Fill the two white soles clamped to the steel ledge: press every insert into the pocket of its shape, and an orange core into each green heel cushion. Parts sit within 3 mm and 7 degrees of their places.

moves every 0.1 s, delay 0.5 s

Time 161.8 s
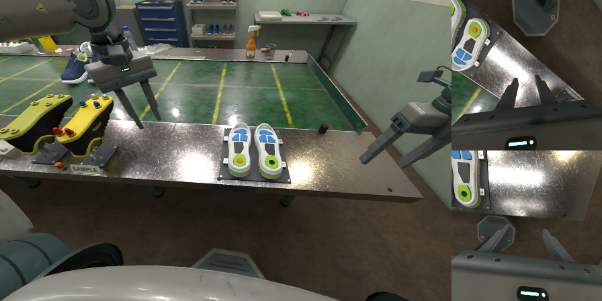C550 R610588314500600500599500486088e662525247 L430576343501600501427501432046e358520303 E508549

L413500499
L412500499500503502500
L412500499500503502500
L415500499500503502500
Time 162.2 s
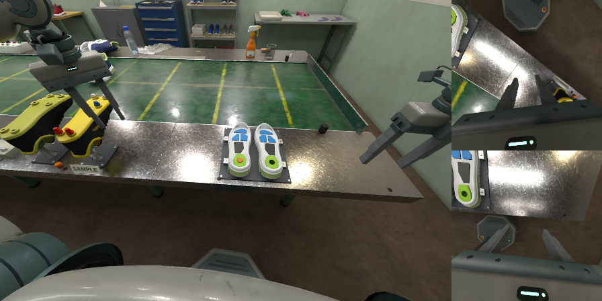C550 R610588314500600500599500486088e662525247 L405576343501600501424501435046e345532286 E508549

L428501499500503501500
L444502499
L456502500500502501500e498504493
L462502500e499502495
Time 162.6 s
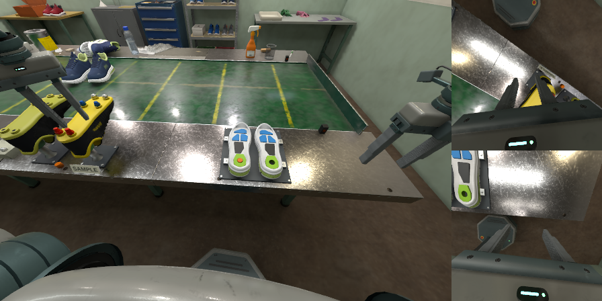C550 R610588314500600500599500486088e662525247 L377576343501600501422501438046e339542274 E508549

L459505500500502502500e499503495
L447516500
L435528500500503501500
L432542499e498516489
